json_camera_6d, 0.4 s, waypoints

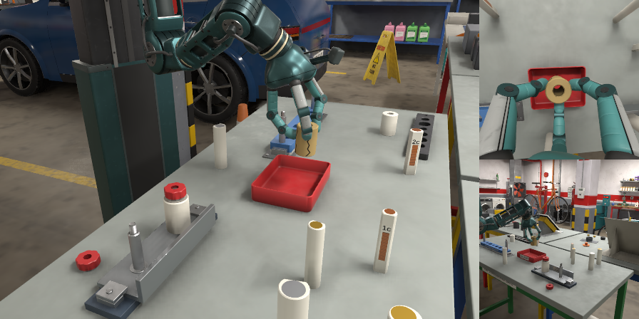R 121 -54 748, 27 94 22, -82 35 -46, 33, tips 0 -29 151, 22 13 151, -18 10 150. Base. Camera 1246, -2 -91 -42
{"arm": {"position": [0.121, -0.054, 0.748], "rotation": [0.507, 0.053, -0.861, -0.818, 0.346, -0.460], "gripper": 0.033, "thumb": [0.000, -0.029, 0.151], "index": [0.022, 0.013, 0.151], "middle": [-0.018, 0.010, 0.150]}, "base": [0.000, 0.000, 0.000]}

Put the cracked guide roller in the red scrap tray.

{"arm": {"position": [0.123, -0.052, 0.752], "rotation": [0.512, 0.050, -0.858, -0.813, 0.351, -0.465], "gripper": 0.018, "thumb": [0.000, -0.006, 0.141], "index": [-0.001, -0.007, 0.135], "middle": [-0.004, 0.000, 0.143]}, "base": [0.000, 0.000, 0.000]}
